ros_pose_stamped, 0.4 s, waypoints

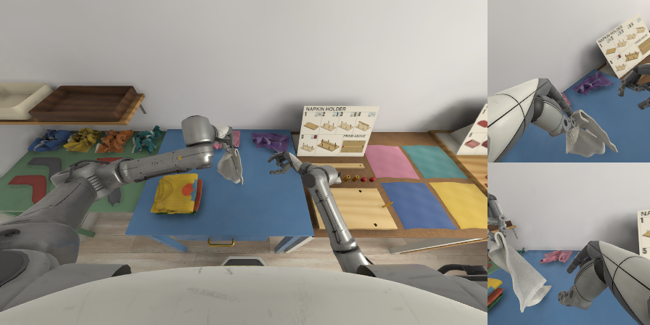R 557 -127 953, 7 74 -67, 99 4 14, 26, tips 14 22 134, 16 81 135, 7 47 80, -11 43 71. L 568 56 1063, 0 -18 -98, -98 21 -4, 0, tips 17 -42 134, 19 -59 135, 7 -48 68, -11 -47 60. Base. Head 0 54. Camera 128 0 1576, 58 0 -81, 0 -100 0
right_pose: {position: {x: 0.5566, y: -0.1273, z: 0.9531}, orientation: {x: -0.611, y: -0.679, z: -0.326, w: 0.245}}
right_gripper: {position: 0.0255}
right_thumb: {thumb_x: 0.0139, thumb_y: 0.0220, thumb_z: 0.1338}
right_index: {index_x: 0.0162, index_y: 0.0805, index_z: 0.1355}
right_middle: {middle_x: 0.0071, middle_y: 0.0469, middle_z: 0.0802}
right_ring: {ring_x: -0.0106, ring_y: 0.0434, ring_z: 0.0712}
left_pose: {position: {x: 0.5676, y: 0.0562, z: 1.0633}, orientation: {x: 0.624, y: -0.776, z: 0.070, w: 0.054}}
left_gripper: {position: 0.0000}
left_thumb: {thumb_x: 0.0172, thumb_y: -0.0420, thumb_z: 0.1338}
left_index: {index_x: 0.0188, index_y: -0.0593, index_z: 0.1346}
left_middle: {middle_x: 0.0074, middle_y: -0.0484, middle_z: 0.0675}
left_ring: {ring_x: -0.0107, ring_y: -0.0468, ring_z: 0.0602}
base: {forward: 0.0000, left: 0.0000, turn_left: 0.000}
head: {pan: 0.001, tilt: 0.943}

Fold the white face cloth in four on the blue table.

right_pose: {position: {x: 0.5480, y: -0.1194, z: 0.9425}, orientation: {x: -0.613, y: -0.656, z: -0.351, w: 0.264}}
right_gripper: {position: 0.0286}
right_thumb: {thumb_x: 0.0141, thumb_y: 0.0202, thumb_z: 0.1338}
right_index: {index_x: 0.0162, index_y: 0.0816, index_z: 0.1355}
right_middle: {middle_x: 0.0071, middle_y: 0.0468, middle_z: 0.0802}
right_ring: {ring_x: -0.0106, ring_y: 0.0434, ring_z: 0.0710}
left_pose: {position: {x: 0.5593, y: 0.0640, z: 1.0634}, orientation: {x: 0.671, y: -0.737, z: 0.064, w: 0.056}}
left_thumb: {thumb_x: 0.0182, thumb_y: -0.0580, thumb_z: 0.1278}
left_index: {index_x: 0.0205, index_y: -0.0448, index_z: 0.1286}
left_middle: {middle_x: 0.0074, middle_y: -0.0480, middle_z: 0.0680}
left_ring: {ring_x: -0.0107, ring_y: -0.0462, ring_z: 0.0606}
base: {forward: 0.0000, left: -0.0001, turn_left: 0.000}
